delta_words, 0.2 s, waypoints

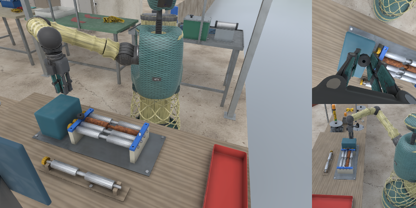R -408 490 789, 1 100 0, 96 -1 -28, 29. Base. Camera 703, 2 58 81, 100 -4 0

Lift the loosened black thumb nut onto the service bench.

R left 35 down 18 away 16 cw 24 close 29 B500500500
